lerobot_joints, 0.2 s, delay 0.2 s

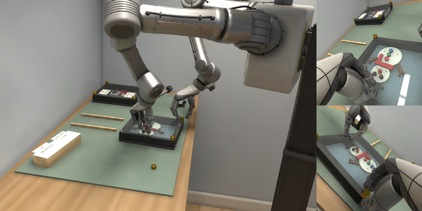R joints 97 21 -127 129 -164 64 -49, 404 -43 70, 0 0 -100, 86 51 0, 25, tips 15 30 134, 26 71 135, 7 71 135, -11 43 71. L joints 83 58 -116 118 -147 31 -84, 465 174 71, -21 -14 -97, -92 35 15, 5, tips 17 -40 135, 26 -61 136, 7 -61 135, -11 -43 71. Torso joints 811. Base. Camera -134 1256 635, 43 -83 -35, -88 -48 6
{"right_j1.pos": 97.1, "right_j2.pos": 21.3, "right_j3.pos": -126.7, "right_j4.pos": 129.1, "right_j5.pos": -164.0, "right_j6.pos": 63.8, "right_j7.pos": -49.0, "right_grip.pos": 24, "right_thumb_x.pos": 15.2, "right_thumb_y.pos": 29.8, "right_thumb_z.pos": 133.9, "right_index_x.pos": 25.9, "right_index_y.pos": 71.5, "right_index_z.pos": 135.5, "right_middle_x.pos": 7.1, "right_middle_y.pos": 70.9, "right_middle_z.pos": 134.8, "right_ring_x.pos": -11.0, "right_ring_y.pos": 43.4, "right_ring_z.pos": 71.2, "left_j1.pos": 83.4, "left_j2.pos": 58.4, "left_j3.pos": -116.4, "left_j4.pos": 117.8, "left_j5.pos": -147.1, "left_j6.pos": 31.3, "left_j7.pos": -84.4, "left_grip.pos": 5, "left_thumb_x.pos": 16.8, "left_thumb_y.pos": -40.0, "left_thumb_z.pos": 134.7, "left_index_x.pos": 25.6, "left_index_y.pos": -61.5, "left_index_z.pos": 135.7, "left_middle_x.pos": 7.0, "left_middle_y.pos": -61.3, "left_middle_z.pos": 135.4, "left_ring_x.pos": -10.5, "left_ring_y.pos": -43.3, "left_ring_z.pos": 71.4, "t1.pos": 810.7, "forward.pos": 0.0, "left.pos": 0.0, "turn_left.pos": 0.0}

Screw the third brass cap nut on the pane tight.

{"right_j1.pos": 96.2, "right_j2.pos": 20.9, "right_j3.pos": -125.6, "right_j4.pos": 128.5, "right_j5.pos": -161.5, "right_j6.pos": 66.0, "right_j7.pos": -47.8, "right_grip.pos": 12, "right_thumb_x.pos": 16.4, "right_thumb_y.pos": 36.7, "right_thumb_z.pos": 134.4, "right_index_x.pos": 25.9, "right_index_y.pos": 62.7, "right_index_z.pos": 135.5, "right_middle_x.pos": 7.1, "right_middle_y.pos": 63.4, "right_middle_z.pos": 135.4, "right_ring_x.pos": -11.0, "right_ring_y.pos": 43.4, "right_ring_z.pos": 71.3, "left_j1.pos": 82.6, "left_j2.pos": 57.9, "left_j3.pos": -116.4, "left_j4.pos": 116.9, "left_j5.pos": -147.4, "left_j6.pos": 30.5, "left_j7.pos": -84.3, "left_grip.pos": 18, "left_thumb_x.pos": 16.6, "left_thumb_y.pos": -39.9, "left_thumb_z.pos": 134.7, "left_index_x.pos": 25.7, "left_index_y.pos": -61.1, "left_index_z.pos": 135.9, "left_middle_x.pos": 7.9, "left_middle_y.pos": -86.4, "left_middle_z.pos": 142.9, "left_ring_x.pos": -10.6, "left_ring_y.pos": -43.3, "left_ring_z.pos": 71.5, "t1.pos": 810.1, "forward.pos": 0.1, "left.pos": 0.0, "turn_left.pos": 0.0}
